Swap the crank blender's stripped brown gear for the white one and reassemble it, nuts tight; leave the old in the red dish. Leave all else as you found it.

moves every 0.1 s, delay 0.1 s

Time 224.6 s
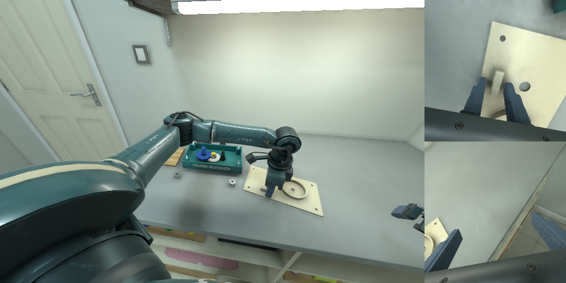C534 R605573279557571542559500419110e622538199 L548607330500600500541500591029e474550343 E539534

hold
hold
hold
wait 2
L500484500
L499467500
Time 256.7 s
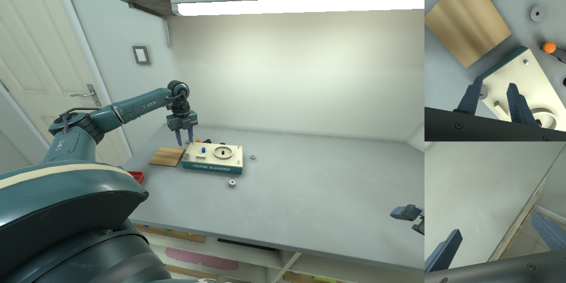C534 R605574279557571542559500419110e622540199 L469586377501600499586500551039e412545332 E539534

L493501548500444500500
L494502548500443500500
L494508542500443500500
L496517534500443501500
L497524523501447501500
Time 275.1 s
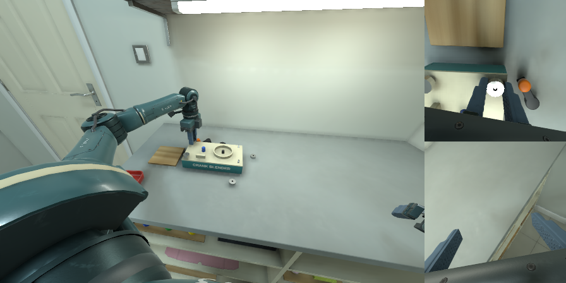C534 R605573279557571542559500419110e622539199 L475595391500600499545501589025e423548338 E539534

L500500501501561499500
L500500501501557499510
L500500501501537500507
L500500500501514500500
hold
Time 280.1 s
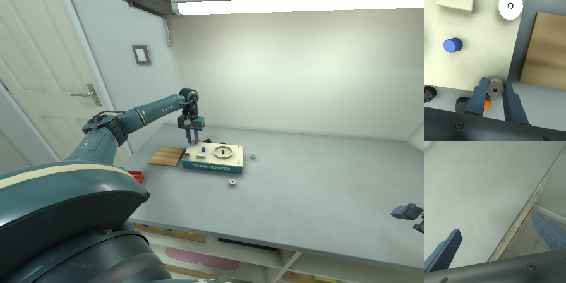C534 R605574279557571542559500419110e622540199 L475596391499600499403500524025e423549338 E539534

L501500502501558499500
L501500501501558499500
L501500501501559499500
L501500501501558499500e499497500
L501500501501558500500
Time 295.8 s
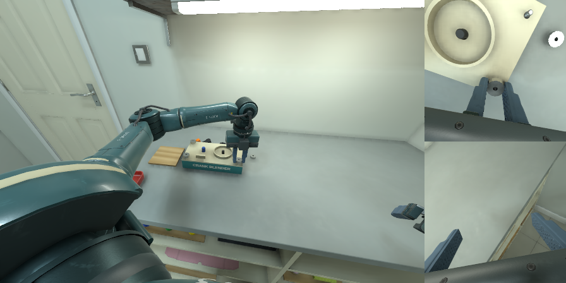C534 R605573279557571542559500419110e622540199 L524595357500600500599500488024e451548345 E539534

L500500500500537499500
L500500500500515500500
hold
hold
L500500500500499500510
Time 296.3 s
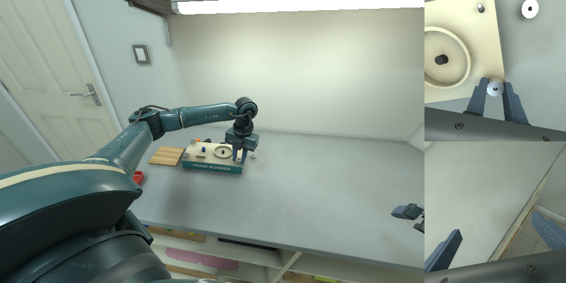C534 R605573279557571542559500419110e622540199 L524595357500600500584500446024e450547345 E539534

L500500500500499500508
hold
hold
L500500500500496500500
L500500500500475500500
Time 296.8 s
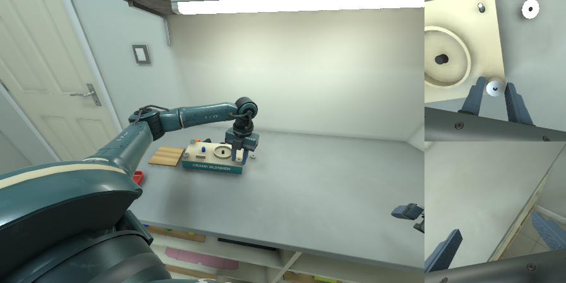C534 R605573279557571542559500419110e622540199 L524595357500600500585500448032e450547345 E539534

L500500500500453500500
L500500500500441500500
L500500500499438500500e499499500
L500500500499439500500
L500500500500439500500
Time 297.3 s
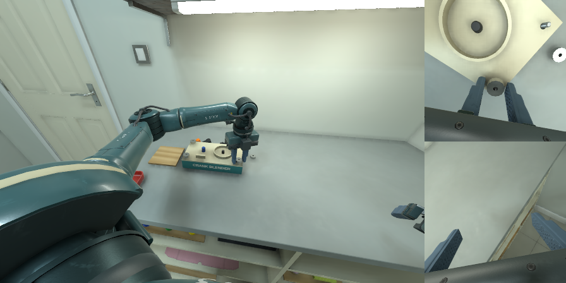C534 R605573279557571542559500419110e622540199 L524595357500600500594500534032e450548345 E539534

L500500500500438500500
L500500500500439500500
L500500500500439500500
L500500500499438500500
L500500500499438500500
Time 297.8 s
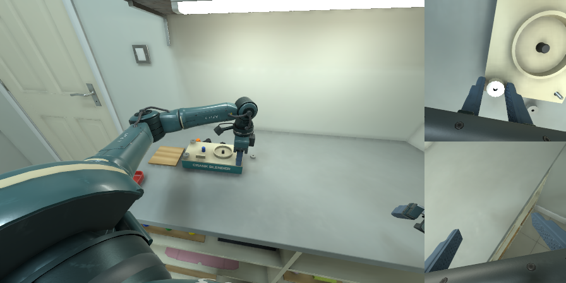C534 R605573279557571542559500419110e622540199 L524595357500600500510500600032e450549345 E539534

L500500500500439500500
L500500500500439500500
L500500500499439500500e500499500
L500500500499438500500
L500500500500438500500
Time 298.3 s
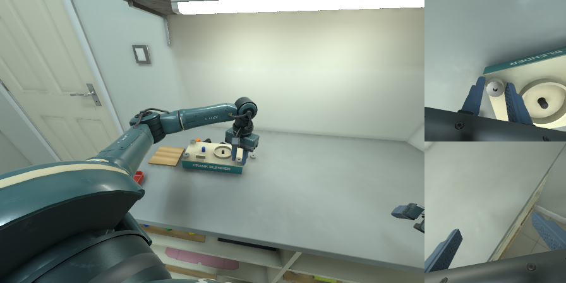C534 R605573279557571542559500419110e622540199 L524595357500600500415500552032e450550345 E539534

L500501500500439501500
L500500500499438500500
L500500500499438500500
L499500500500439500500
L500500500500439500500
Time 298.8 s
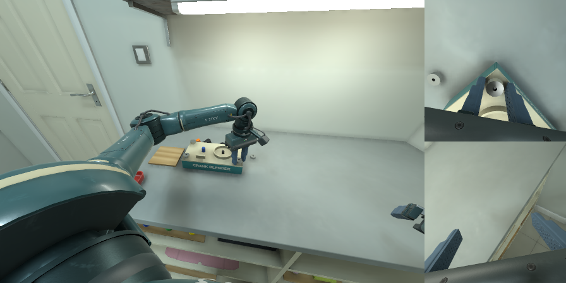C534 R605574279557571542559500419110e622540199 L524595357500600500416500446032e451551345 E539534

L500500500499442500468
L500500500499463500500
hold
hold
L500500499500504500500
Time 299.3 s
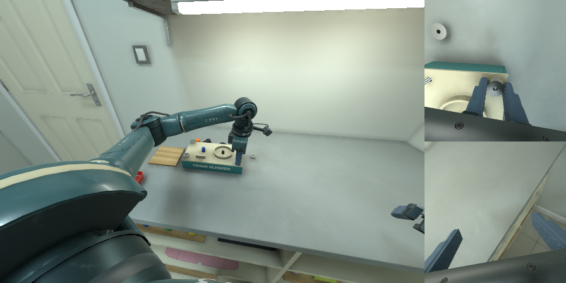C534 R605574279557571542559500419110e622540199 L524595357501600500467500405025e451552345 E539534

L500500499500525500500e501495501
L500500499500548500500
L500500499501560500500
L500500499501562500500
L500500499501562500500
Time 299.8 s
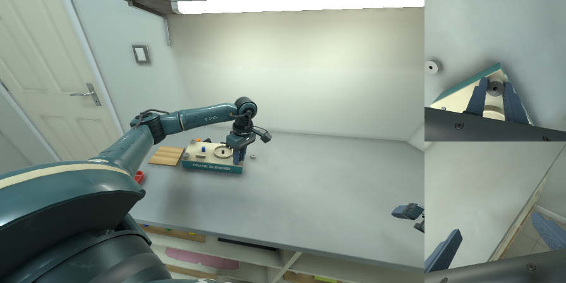C534 R605573279557571542559500419110e622540199 L524595357500600500415500447025e451551345 E539534

L500500499501562500500
L500500499501562500500
L500500499500562500500
L500500499500562500500
L500500499500562499500
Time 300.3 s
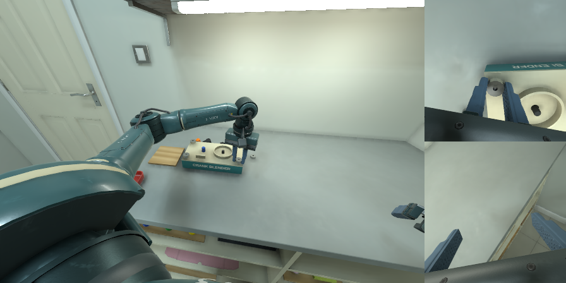C534 R605573279557571542559500419110e622540199 L524595357500600500410500543025e451550345 E539534

L500500499500563499500
L500500499500563500500e497495500
L500500499500562500500
L500500499501562500500
L499500500501562499500
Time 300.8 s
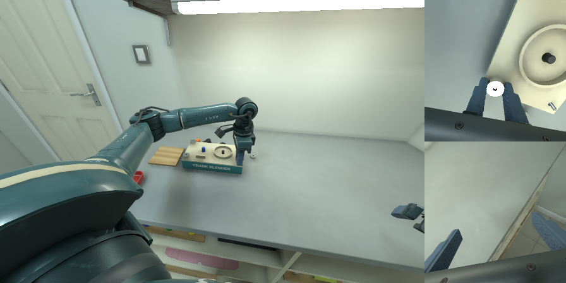C534 R605573279557571542559500419110e622540199 L524595357500600500512500599025e451548345 E539534

L500500500500562499500
L500500500501561500500
L500500500501561500500
L500500500501561500500
L500500500501562500500
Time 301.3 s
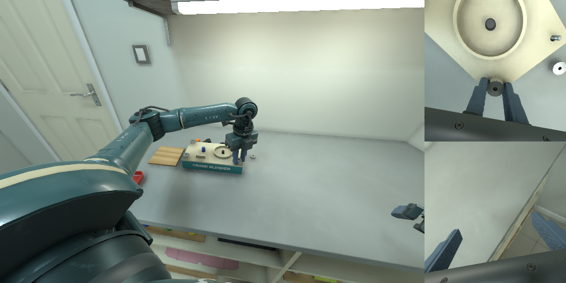C534 R605574279557571542559500419110e622540199 L524595357500600500590500543025e450548345 E539534

L500500500501562499500
L500500500501558499510
L500500500500537500507
L500500500500513500500
hold
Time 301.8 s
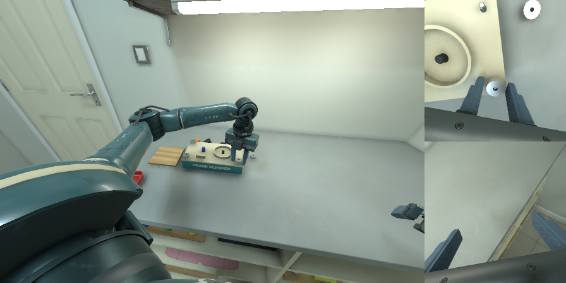C534 R605573279557571542559500419110e622540199 L524595357500600500585500447032e450548345 E539534

L500500500500496499500
L500500500500475500500
L500500500500452500500e499499500
L500500500499441500500
L500500500499439500500
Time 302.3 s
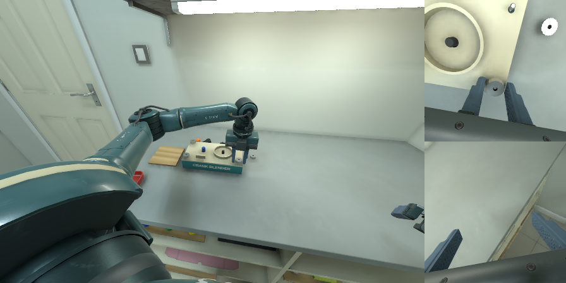C534 R605573279557571542559500419110e622540199 L524595357500600500598500479032e450548345 E539534

L500500500499438500500
L500500500500438500500
L500500500500439500500
L500500500500439500500
L500500500499438500500e500499500
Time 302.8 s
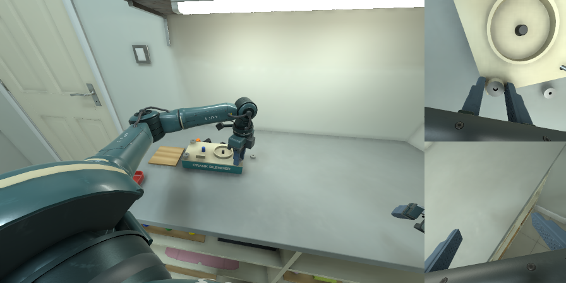C534 R605573279557571542559500419110e622540199 L524595357500600500562500579032e450549345 E539534

L500500500499439500500
L500500500499439500500
L500501500500438500500
L500500500500438500500
L500500500499438500500
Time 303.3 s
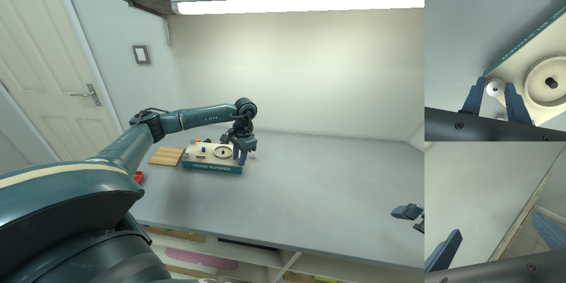C534 R605574279557571542559500419110e622540199 L524596357500600500446500584032e450549345 E539534

L500500500499439500500
L500500500499438501500
L500500500500438501500
L500500500500439500500e499500500
L500500499500439500500
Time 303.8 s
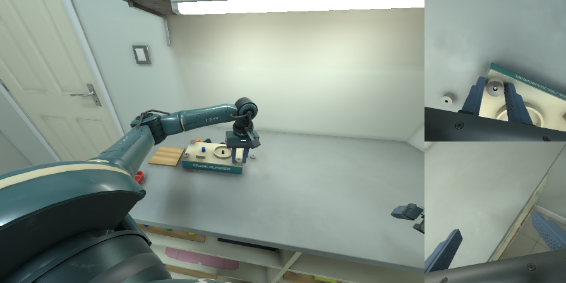C534 R605574279557571542559500419110e622540199 L524595357500600500401500487032e451551345 E539534

L500500500499439500500
L500500500499438500500
L499500500499442500500
L500500500500464500500
L500500500500486500500
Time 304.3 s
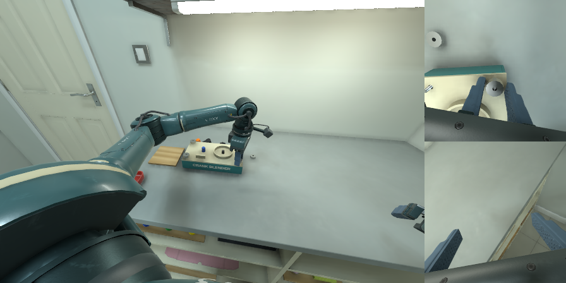C534 R605573279557571542559500419110e622540199 L524595357500600500456500410032e451552345 E539534

hold
hold
L500500500500500500468
hold
hold
hold
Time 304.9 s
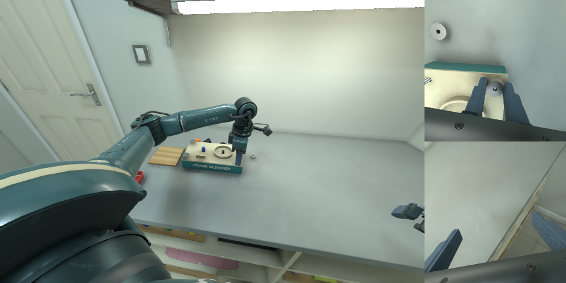C534 R605573279557571542559500419110e622540199 L524595357500600500468500405026e451552345 E539534

L500500500500504500500
L500500500500524500500
L500500500500545500500
L500500500501556500500
L500500500501557500500e500493501
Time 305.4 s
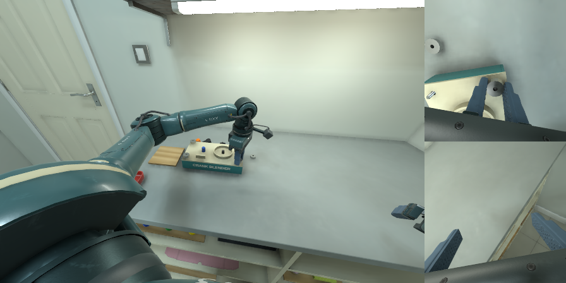C534 R605573279557571542559500419110e622540199 L524595357500600500438500421025e451552345 E539534

L500500500501558500500
L500500500501558500500
L500500500501558500500
L500500500501558499500
L500501500501558499500
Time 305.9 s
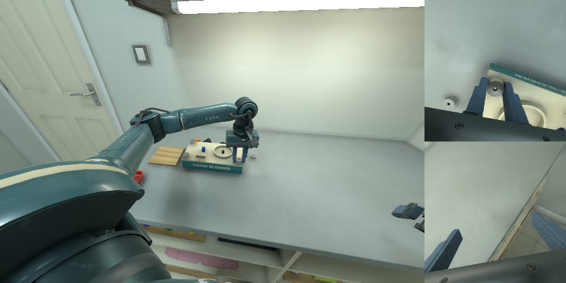C534 R605573279557571542559500419110e622539199 L524595357500600500400500504025e451549345 E539534

L500501500500558500500
L500501500500558500500
L500501500500558500500
L500501500500559500500
L500501500501557499500
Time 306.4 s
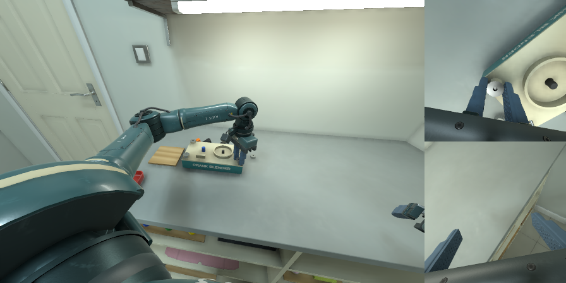C534 R605573279557571542559500419110e622539199 L524595357500600500464500593025e451549345 E539534

L500501500501557499500
L500501500501558500500
L500501500501558500500
L500501500501558500500e498496500
L500501500501558500500
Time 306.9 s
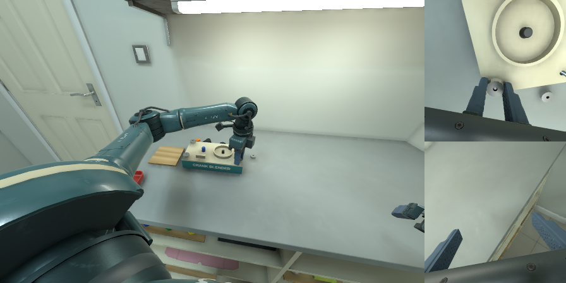C534 R605573279557571542559500419110e622539199 L524595357500600500555500583025e450549345 E539534

L500501499501558500500
L500501499500558500500
L500501499500557500500
L500501499500551499500
L500501499500543499500
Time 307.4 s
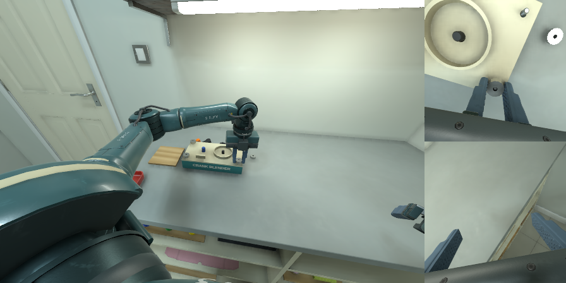C534 R605573279557571542559500419110e622540199 L524595357500600500599500484025e450548345 E539534

L500501500500532500500
L500500501500523500500
L500500500500513500500
hold
hold
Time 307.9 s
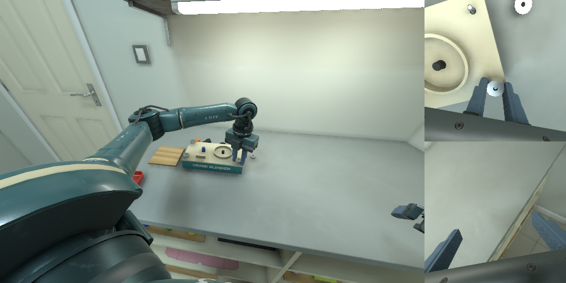C534 R605573279557571542559500419110e622540199 L524595357500600500578500438024e450548345 E539534

L500500500500502500512
hold
hold
hold
L500498500500497500500
